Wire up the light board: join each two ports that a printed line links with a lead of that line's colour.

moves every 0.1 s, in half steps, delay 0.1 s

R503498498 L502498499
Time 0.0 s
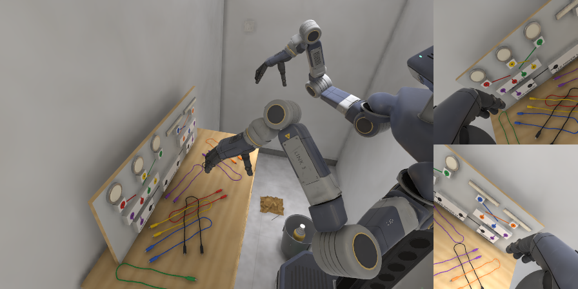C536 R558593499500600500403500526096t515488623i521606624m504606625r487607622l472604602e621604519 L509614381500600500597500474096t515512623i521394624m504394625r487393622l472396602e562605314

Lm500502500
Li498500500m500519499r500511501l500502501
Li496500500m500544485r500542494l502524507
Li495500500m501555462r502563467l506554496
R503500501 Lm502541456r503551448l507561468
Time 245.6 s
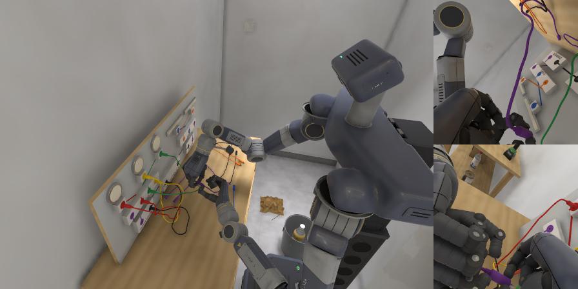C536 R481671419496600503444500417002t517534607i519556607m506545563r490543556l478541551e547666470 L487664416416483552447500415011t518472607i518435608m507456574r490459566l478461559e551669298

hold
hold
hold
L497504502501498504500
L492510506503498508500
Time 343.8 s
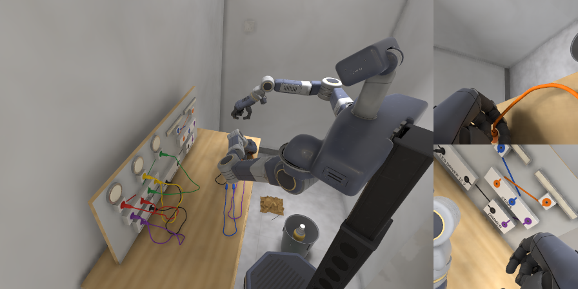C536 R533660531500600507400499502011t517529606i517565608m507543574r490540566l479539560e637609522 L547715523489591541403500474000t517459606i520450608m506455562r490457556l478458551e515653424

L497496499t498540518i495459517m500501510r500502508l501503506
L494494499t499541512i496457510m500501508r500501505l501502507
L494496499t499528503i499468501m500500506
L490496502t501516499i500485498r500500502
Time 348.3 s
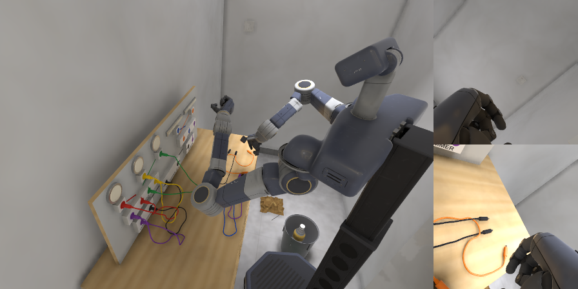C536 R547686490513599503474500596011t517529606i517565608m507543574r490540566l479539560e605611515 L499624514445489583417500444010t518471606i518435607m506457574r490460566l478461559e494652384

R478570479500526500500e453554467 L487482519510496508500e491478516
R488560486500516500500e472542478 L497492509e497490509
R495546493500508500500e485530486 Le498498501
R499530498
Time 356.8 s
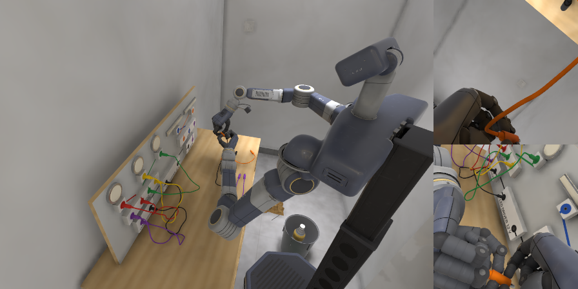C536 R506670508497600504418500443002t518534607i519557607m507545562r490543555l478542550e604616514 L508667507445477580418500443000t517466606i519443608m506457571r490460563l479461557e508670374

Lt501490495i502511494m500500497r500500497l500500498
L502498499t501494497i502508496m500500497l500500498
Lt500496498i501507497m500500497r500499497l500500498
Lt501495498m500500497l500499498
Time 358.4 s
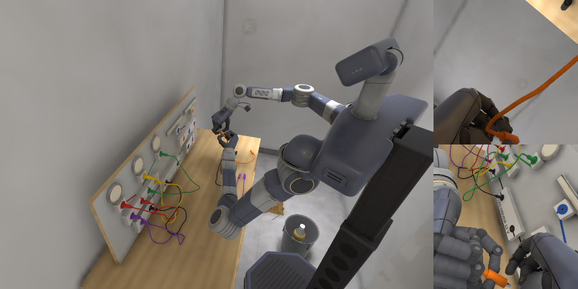C536 R505668509497600504418500443014t517526607i517565607m507545565r490542557l478541552e603615514 L508667507445476580418500443002t518466606i518444609m506455563r490458556l478459551e509670374

R497470507m500500506r500499504l501498504 L499500498498498504500i502508496
R499480506i500498500m499500505l501499505 L495502496493496507500
R504488512503508501500r500500502 L489502495486492512500i502508495
R510492518503516501500r500500502 L484504494480486516500t501492497i501509495
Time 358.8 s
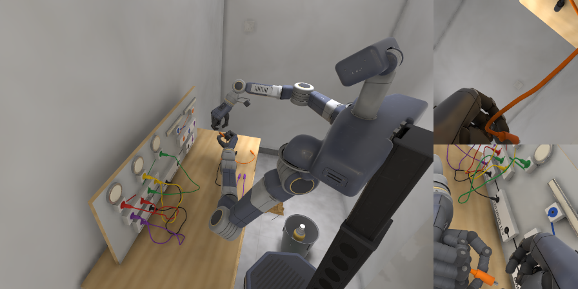C536 R504663511497600504417500444011t518528607i518565608m506544573r490540562l479539558e602613513 L507667507444477580419495442001t517466606i519444609m506455563r490457556l478458551e509670373

R515498526501526502500r500500502 L477508494472482522500
R523508533504536502500r500500502e537488515 L473510492467478526500e522518504
R529524538504546502500r500500502e546482517 L470510492462476526500t501492496e573546527
R533538540504552502500l500500501 L459510490456468528500t501491496e587552544
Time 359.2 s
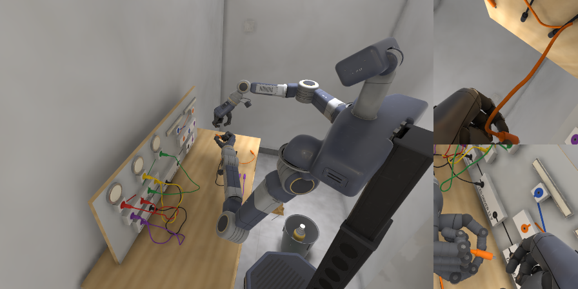C536 R509665519498600507405500469011t518529607i517565608m506543574r490540565l479539559e611609517 L500669506435484574433466434001t517466606i518444609m506455563r490457556l478458551e520678375

R537542543506554501500 L468520488451470527500i502510494e554528550
R537542543506556501500 L466516490454470525500t501489495i502511493
R534542542506556501500 L464512491457468522500t502488494i503512492
R531542537504552499500 L463512492458468520500t502487494i503513492
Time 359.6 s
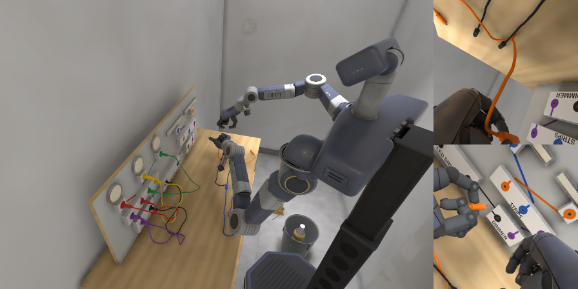C536 R516674529501599512400500509011t518529607i517566608m506543574r490540566l479539560e617603518 L492673503421495561457433439001t517466606i518444609m506455563r490457556l478458551e525681386

R527534532504544499500e490472492 L464512493457470518500
R523526526503536501500e487476492 L462510495460470516500
R517516517502526499500e489492495 L457508498468474513500
R511510509502516499500e491500497 L455506502472480509500
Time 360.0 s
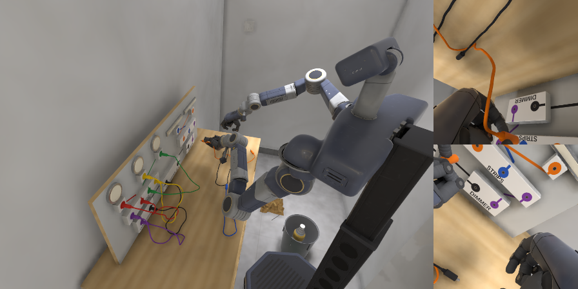C536 R521681535505599513407500536011t518529607i517566608m506543574r490540566l479539560e616598517 L482676502410500544478414455001t518466606i518444609m506455563r490457556l478458551e519674398

R504504502500508500500 L456504504482486505500
R502500499 L462502505490492502500
L471500503
L481498501498500501500
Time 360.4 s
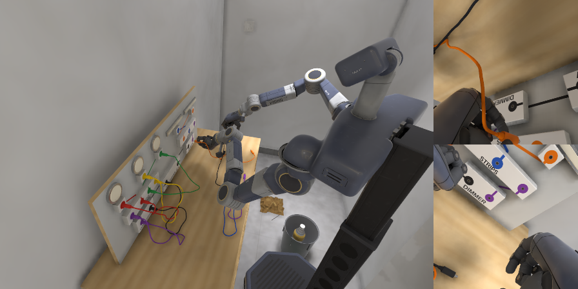C536 R522682536505599513408500539011t518529607i517566608m506543574r490540566l479539560e616598517 L474677503407502537483409462001t518466606i518444609m506455563r490457556l478458551e516670403

L490498500
hold
L502500499
hold
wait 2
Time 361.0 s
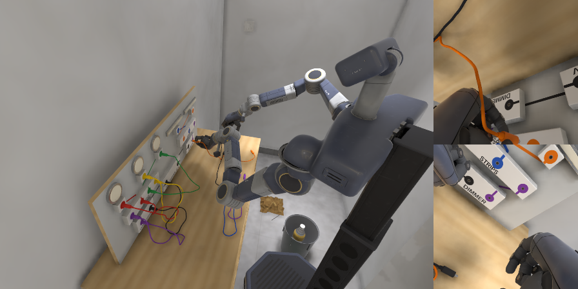C536 R522682536505599513408500539011t518529607i517566608m506543574r490540566l479539560e616598517 L472677504407501537484409462001t518466606i518444609m506455563r490457556l478458551e515669404

hold
R501500494
hold
hold
hold
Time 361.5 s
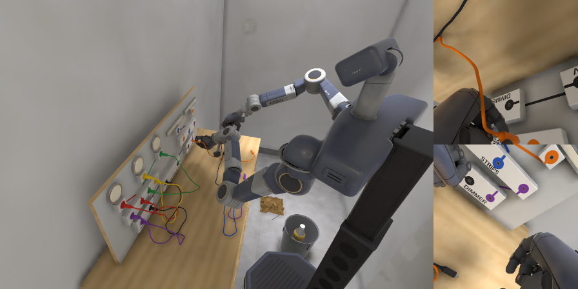C536 R522682536505599513408500539011t518529607i517566608m506543574r490540566l479539560e615598517 L472677504407501537484409462001t518466606i518444609m506455563r490457556l478458551e515669404

R502498499 L497496499500502500500t502482489i504518487
L490494502t503478486i505521484
L481496504502502499500i505522484
L476498504
L472498505t503478486
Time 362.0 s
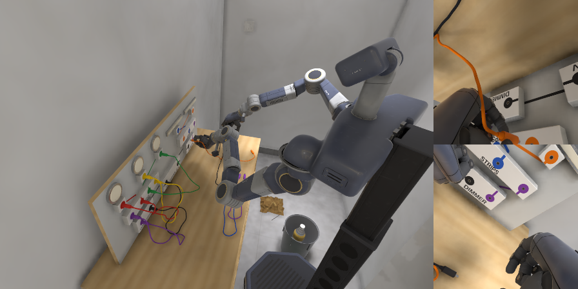C536 R522682536505599513408500539011t518529607i517566608m506543574r490540566l479539560e616598517 L469677505408502538483409462001t518465606i518444609m506455563r490457556l478458551e514668404

L473498504
L481498504
L487498502
L490498502
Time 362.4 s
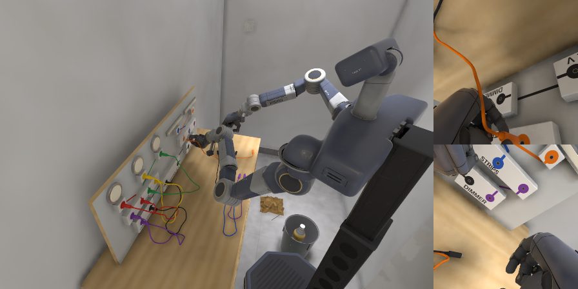C536 R522682536505599513408500539011t518529607i517566608m506543574r490540566l479539560e616598517 L464676506408502538483409462001t517465606i519444609m506455563r490457556l478458551e512666405

L487498502
L487498502
L486498500
L482498498
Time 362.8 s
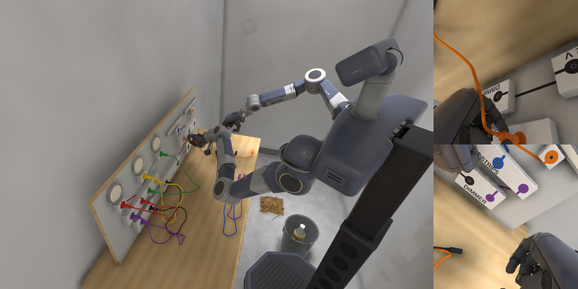C536 R522682536505599513408500539011t518529607i517566608m506543574r490540566l479539560e616598517 L462676507408502539482409462001t517465606i518444609m506455563r490457556l478458551e512665405

L479498498
L474498498
L472498498
L478498496
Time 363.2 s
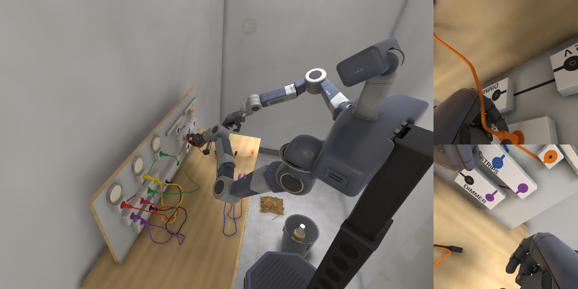C536 R522682536505599513408500539011t518529607i517566608m506543574r490540566l479539560e616598517 L460676507408502539482409462001t517465606i518444609m506455563r490457556l478458551e511664406

hold
hold
L487498495
L494498495
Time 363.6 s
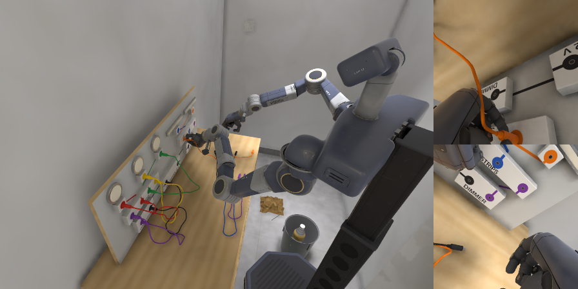C536 R522682536505599513408500539011t518529607i517566608m506543574r490540566l479539560e615599517 L460676508408502539482409462001t517465606i518444609m506455563r490457556l478458551e511664406

L501498494
L504498495
L504498495
L504498495
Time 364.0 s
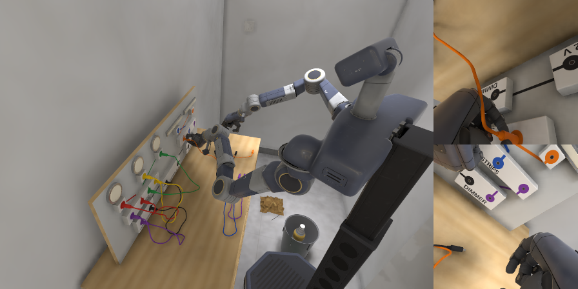C536 R522682536505599513408500539011t518529607i517566608m506543574r490540566l479539560e615598517 L460676507408502539483409462001t517465606i518444609m506455563r490457556l478458551e511665406

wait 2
L504498495t503482490i504518488
L507498495t501494497i501507497
L508498494t500501500i500499500
L509498496t500502500i500498500
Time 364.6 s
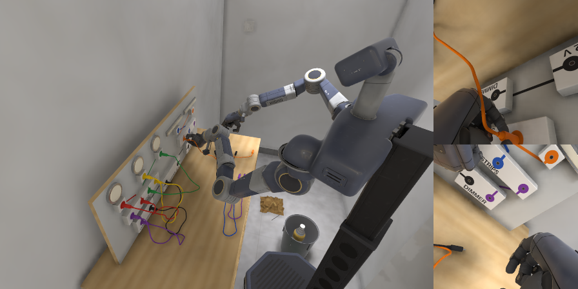C536 R522682536505599513408500539011t518529607i517566608m506543574r490540566l479539560e616598517 L461676507408502538483409462001t517466607i518444610m506455563r490457556l478458551e511665406

L514498495t500503500i500497499
L523498494t500505501i500497499
L536500492t500511500i499487498m500501505r500502504l501502503
R501500497 L550502492t499516502i498481499m500502507r500501503l501503504
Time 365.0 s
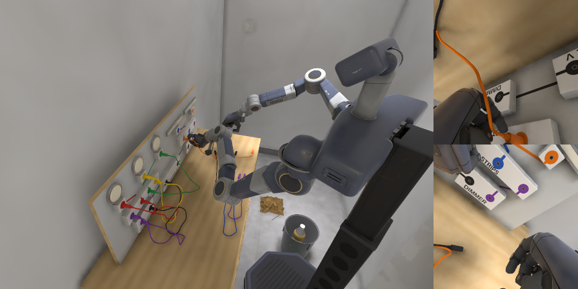C536 R522682536505599513408500539011t518529607i517566608m506543574r490540566l479539560e616598517 L465676506408502539482409462011t517472608i518437609m506456564r490458556l478458551e513666405

R495502496502496499500 L566504493t498512500i498485499m500501509r500502507l500501504
R488504496503490498500 L576502494503500501500t499506499m500500506r500501504l500501502
R475510493504482499500 L572500491509502499500m500499504l500500502
R464518491504474499500 L558496489514504495500t501494499i500505500r500500504l501501504
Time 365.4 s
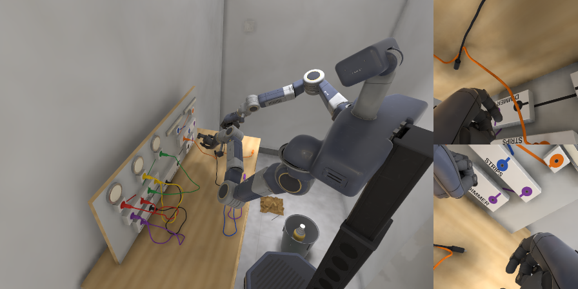C536 R519683535505599515405500532011t518529607i517566608m506543574r490540566l479539560e613601517 L480677505408501539482410460029t516484607i516422608m506457573r490460562l478460556e517671404

R450524488509466499500 L535492483521508492500t502488500i502512500
R442530487510460498500 L514486478531510488500t501495499i501506498r500500502
R441536485509458499500e455566485 L493478473541512486500t500501500i500502500m500500501r500500501e512516468
R448540488508462502500 L478472469547514484500t500496499i500503500e527532427
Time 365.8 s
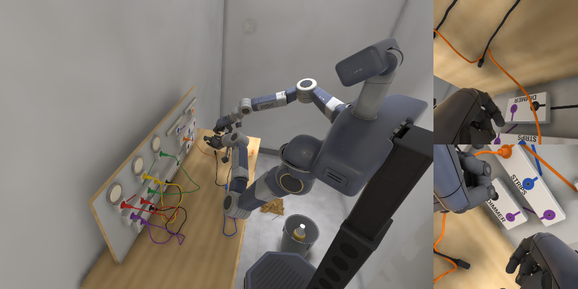C536 R507690533502598522400501505011t518529607i517566608m506543574r490540566l479539560e605613515 L484674501411499545471423443019t517477606i517430607m506456574r490460566l479461559e521677394

R460544491508470502500 L472472466550516485500t500497499i501509498m500500499r500500499l500500499e538532425
R473546492507476500500 L469470466550514485500t500499500i500503500m500501500r500500501l500500501
R485542496504486502500 L470470467551512482500t500499500i500502500m500501500r500500501
R494536499501494502500 L471470469551512482500t501490497i501508497m500500498r500500498l501500499
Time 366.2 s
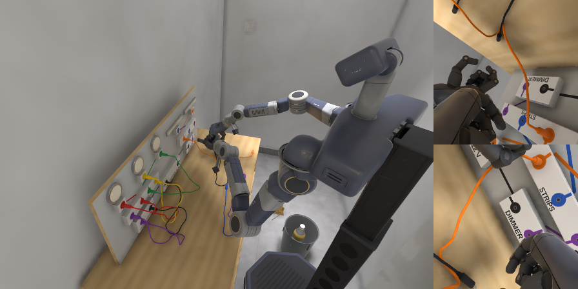C536 R499700532497597526401500487011t518529607i517566608m506543574r490540566l479539560e599625511 L478668495416492553456454423014t517474606i518435607m506457574r490460566l478461560e529683379

R499526498 L471470472550510485500t501498500i500499501m500499500r500500499l501500500
R502516496 L471472472547508484500t501500501
R502506499 L475476474539506485500m500500502r500500501l500500501
L480482478531506488500
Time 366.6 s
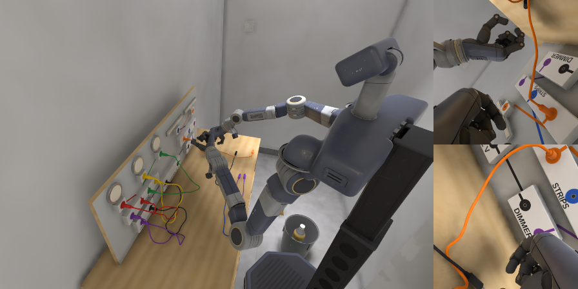C536 R499704532497597526401500486011t518529607i517566608m506543574r490540566l479539560e598629509 L472662489417484554447488416011t518471606i518435608m506456574r490460566l479461559e524680367

R503498498 L488488486521504492500
L494492492514502495500
L501494497
L502496499502500499500
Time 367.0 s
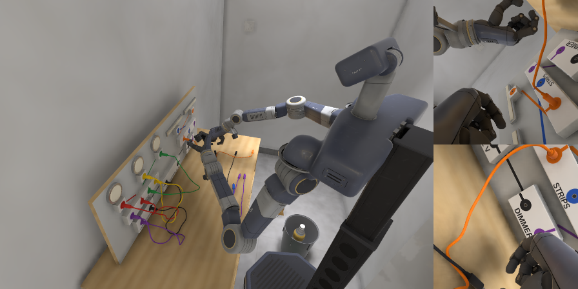C536 R499704532497597526401500486011t518529607i517566608m506543574r490540566l479539560e598629509 L470660487418481554445500416011t518472607i518434608m506457574r490460566l479461560e520677363

hold
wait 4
R504496499
hold
hold
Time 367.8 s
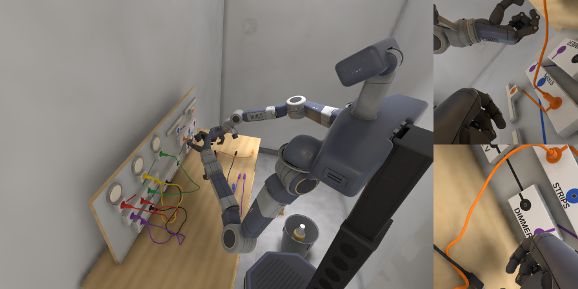C536 R499704532496597526401500486011t518529607i517566608m506543574r490540566l479539560e598629509 L470660487418481554446500416011t518472607i518434608m506457574r490460566l479461560e520677363

hold
R502506499
R503516498501502502500
R503528498501504502500
R504536499500506500500
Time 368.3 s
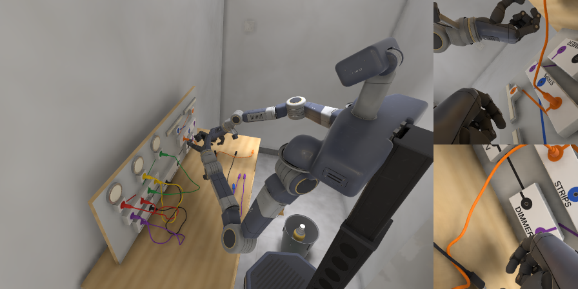C536 R499706532496596526401500487011t518529607i517566608m506543574r490540566l479539560e598631509 L470660487418481554446500416011t518472607i518434608m506457574r490460566l479461560e520677364

R504540499
R503540498
R502534499
R502526499t500504500i501496500
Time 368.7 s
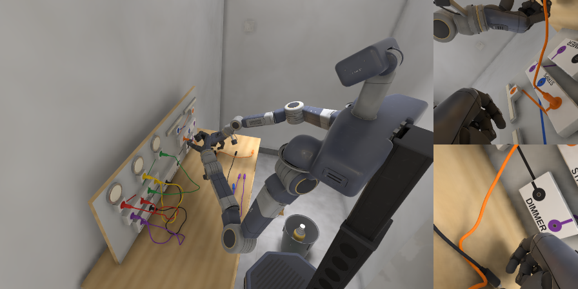C536 R499715532497597526401500489011t518529607i517566608m506543574r490540566l479539560e596637505 L470660487418481554446500416011t518472607i518434608m506457574r490460566l479461560e520677364

R503516498t500505500i501495500
R503508498i501495500
R503504498i500495500
Ri500495500
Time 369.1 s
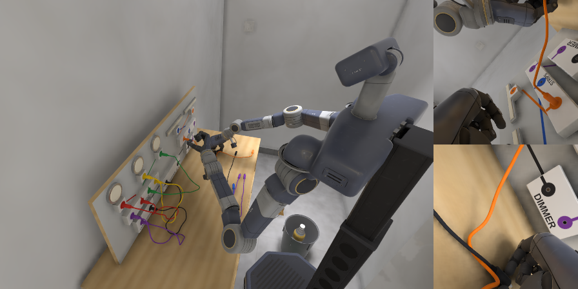C536 R499718533497597526401500489004t518533607i518561608m506543574r490540566l479539560e595639504 L470660487418481553446500416011t518472607i518434608m506457574r490460566l479461560e520677364

Rt500501500
Rt500499499i500499500
Rt501503498i501496498m500500498r500500498l500501498
R506502498t501508496i502492496m501500497r500500497l501500497
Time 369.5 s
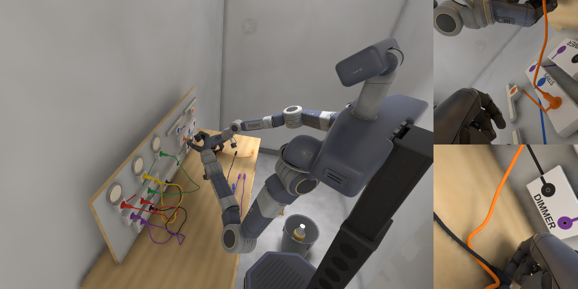C536 R499718532497597526401499489002t518533606i518559607m506543574r490540566l479539560e595639504 L470660487418481553446500416011t518472607i518434608m506457574r490460566l479461560e520677364

R506494498t501509495i502491495l501500497e497490502
R508484497t500510496i501491496m500500497r500500497l501500497 L504498499
R505466494500498500500t501507497i501492497m500500497r500500497 L513500501501504502500
R505448487500494500500t500504499i500495498m500500497l500500498 L523500506501506502500
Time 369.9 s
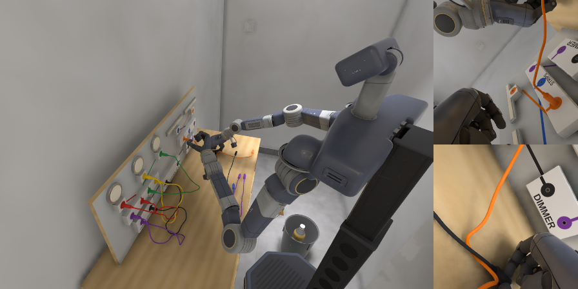C536 R499717532497597526401500489000t518535605i519557607m507543571r490540563l479539557e596637505 L470660487418481554445500416011t518472607i518434608m506457574r490460566l479461560e520677364

R510428476497486499500t501502499i501496498m500500497r500500497l500500498 L540502511500510500500
R513412466497480499500t500503499m500500497l500500498 L563504520500516500500
R515402455494472499500m500500497r500501497l500501498e531450527 L580504527500522500500
R517398444493466497500t500505498i501495497m500500497l500501498e525452522 L593506533500526500500
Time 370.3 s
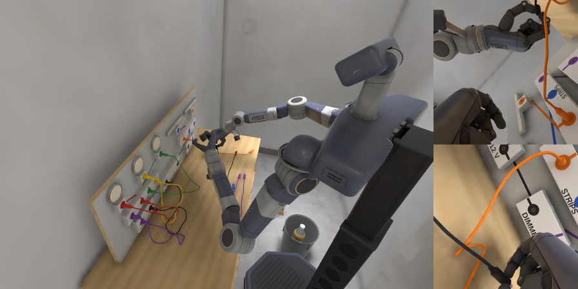C536 R501703528495597525402500480001t518535606i519557608m507544567r490540559l479539554e601628511 L478661490422481560439500421011t518472607i518434608m506457574r490460566l479461560e518675363

R518398441493464497500t501506497i501493496m500501498r499501498e526458516 L599508534500528500500
R518402441493464497500t501508497m500501498r499501498l500501499e515464511 L597508535500526500500
R515414448493468497500t501509496i501492495m500501499l500501499 L584508529500522500500
R512430458495474496500i502491495r500501499 L569506523501520502500
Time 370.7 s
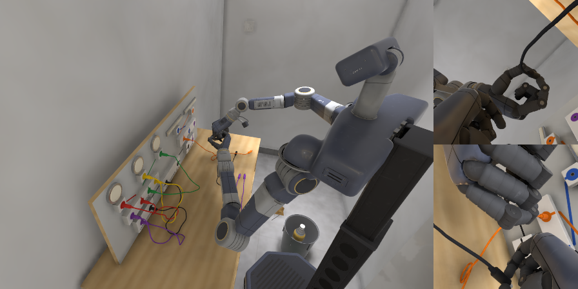C536 R504682516491598519410500456001t518535606i519557607m507544563r490541557l479540552e607618515 L499662498435481574425500434011t518472607i518434608m506457574r490460566l479461560e514673365

R508450470496482498500t501509496r500502499l500501499 L547502516501514502500
R505470479497488499500t501508497 L528502509500508500500
R505484489t501505498i501494497 L514500503500504500500
Rt500504499i500495498
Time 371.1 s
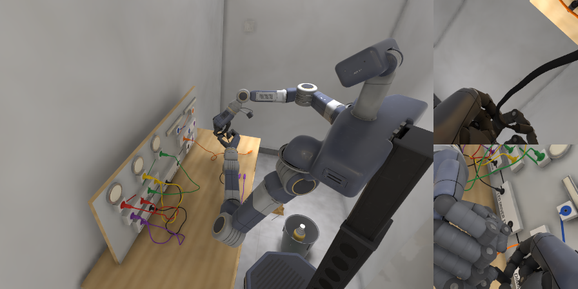C536 R506671509490598515418500443000t518535606i519557607m507545563r490543556l478542551e608615516 L510664503443480580418501442011t518472607i518434608m506457574r490460566l479461560e511672369

hold
hold
Rt501504498
hold
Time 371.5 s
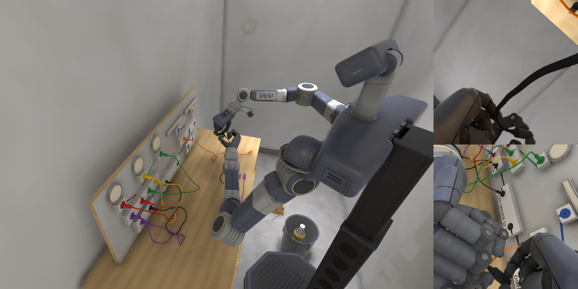C536 R506670509490598515418500443001t517535606i518557608m507545563r490543556l478542551e608614516 L510664503444480581418500443011t518472607i518434608m506457574r490460566l479461560e511672369

R500500500
hold
hold
hold
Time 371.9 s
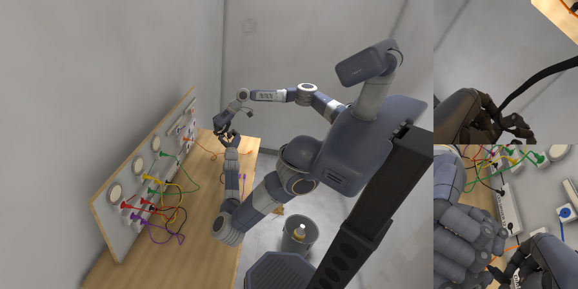C536 R506670509490598515418500443001t518535606i518557608m507545563r490543556l478542551e608615516 L510664503444480580418500443011t518472607i518434608m506457574r490460566l479461560e511672369

L501504504497500499500
L497508509e495492513
L494508512497498499500e494494516
L492510513496498498500t500496500i501505500
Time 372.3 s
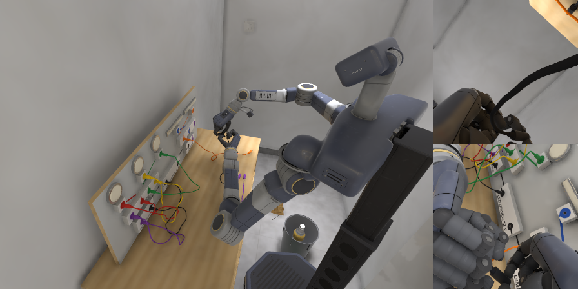C536 R506670509490598515418500443001t518535606i518557608m507545563r490543556l478542551e608614516 L509665505443482581418500442011t518472607i518434608m506457574r490460566l479461560e510671371

L495510511t500495500
L497506509499498498500i501505500
Li500505500
L501500502t500502500i500505500
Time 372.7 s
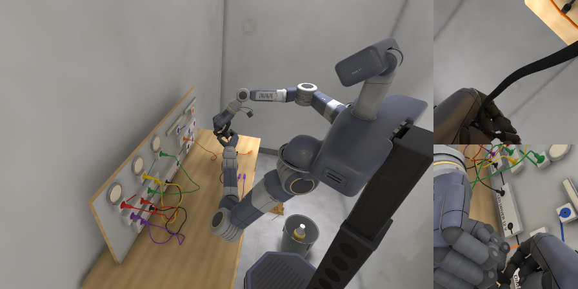C536 R506670509490598515418500443001t518535606i518557608m507545563r490543556l478542551e608614516 L508667507442484580419500442005t518467607i519439608m506457574r490460566l479461560e510671373

Lt500504500i500505500
Lt500501499i500501499
Lt500494497i501505497m500500499r500500499l500500499
Lt501489496i502508495m500500497r500500497l501500497
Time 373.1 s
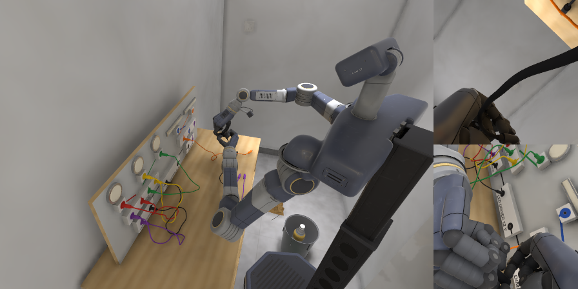C536 R506670509490598515418500443001t518534606i518557608m507545563r490543556l478542551e608614516 L508667507442484580419500442003t518468606i519444608m507457574r490460566l479461559e510671373

Lt501487495i502511494
Rt500504499i501494497 Lt501488495i502511494m500500497r500500497l501499497
Li502512493m500500497r500500497l501499497
Lm500500497
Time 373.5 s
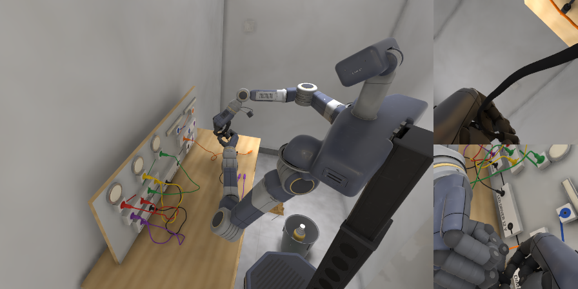C536 R506670509490598515418500443001t518534606i518557608m507545563r490543556l478542551e608614516 L508667507442484580419500442001t517466606i519444608m507456571r490460562l479461556e510671373

Lt501488494m500500497r500500497l500500498
Li501513493m500500497l500500498
Rt501504498i501496497 Lm500500497r500499497l500500498
R502500499t500501499i500499499
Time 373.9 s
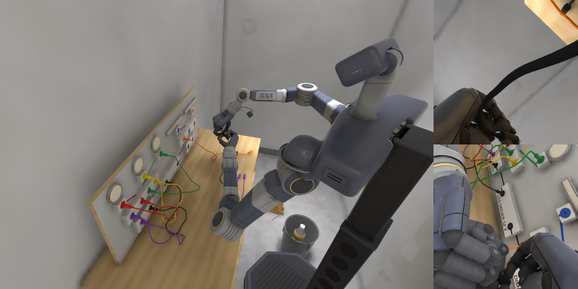C536 R506670509490598515418500443002t517534607i518557608m507545563r490543556l478542551e608614516 L508667507442484580419500442001t517466606i518444608m507456567r490460559l479460553e510671373

R502500499t500499500i500501500 Li503513492m500500497r500499498l500499499
R502498499t500497500i500502500
R502496499t500496501i500503500
R500490500t500495501i499504500 Lm500499498r499499499l500499499
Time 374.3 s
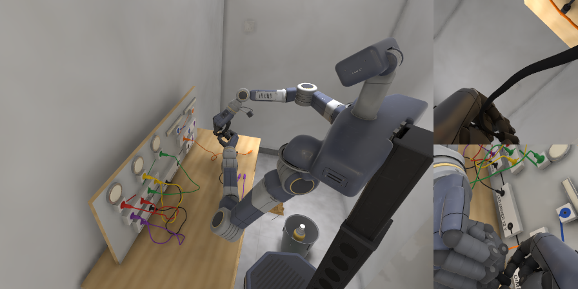C536 R505670509490598515418500443005t517532607i518559608m507545563r490543556l478542551e608614516 L508667507442484580419500442001t517466606i518444609m507456564r490459557l479459552e510671373

R499484503t500493500i499510500m500499505r500498504l500498504 Lt501489494i502512493
R498476504t500495500m500498507r500499503l500499503 Lt501493497i502508496
R496470505t500501499i500503500m500498508r500498507l501498506 L501498497t501494497i500507496r500499499
R499472506m500500506r500499504e491484497 L494496492497498502500e498496504
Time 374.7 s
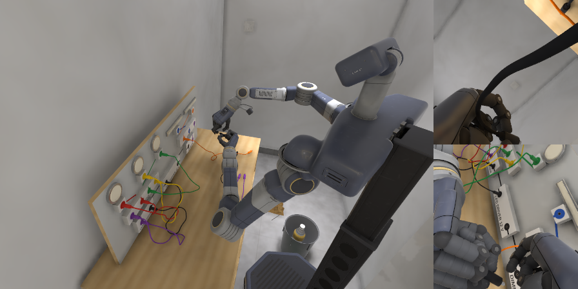C536 R504666510490598515418500443015t517526607i517568608m507543570r490542560l478540554e607613515 L508667507442484580419500442001t516466606i521444609m507455563r490458556l478458551e510671373

R502480506500502500500m500501504r500500504l500500503 L486494483493494505500i499508496r500499499e508504487
R515488511500508500500i500499500r500500502l500500502 L475492471490488510500t501493497
R530494518500514500500r500500502 L463492460486484515500
R549500525500524500500m500500501 L451498451479478519500
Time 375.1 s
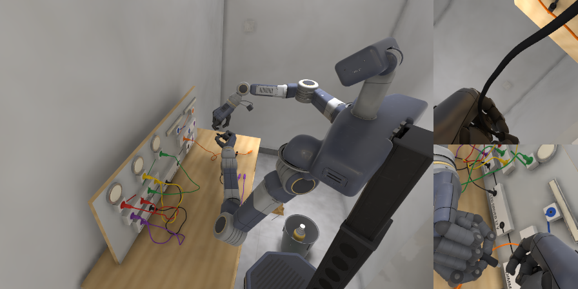C536 R506663512490598515416500446011t517529606i518566608m507544573r490541564l478540558e608610516 L503666502438486577423492437001t517466606i518444609m507455563r490457556l478458551e513673370

R564508533499532498500r500500502l501500501e567482519 L443508447473474521500t501492496i502509495
R583522539497540499500r500499501e581478519 L442528445469470522500t501491496
R596536540497546499500r500499501e592472514 L446546447466468521500i502510494
R603542540497548499500l500500501e588472507 L451566454465466520500t502489495i502511493
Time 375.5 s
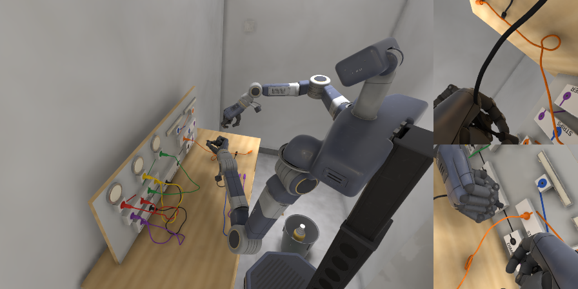C536 R521666520495599516405500470011t517529606i518566608m507544574r490541566l479539559e622606520 L490670491426490566440467427001t517466606i519444609m507455563r490457556l478458551e525680364

R603542540499548498500e580470500 L455580460465466517500t502488494i502512492
R601542540497546499500e569466494 L458588464466468514500t502487493i500513491
R595540539497544499500e559468491 L457584466468472513500i498513492
R581534532497540499500e551496493 L454570476472476509500
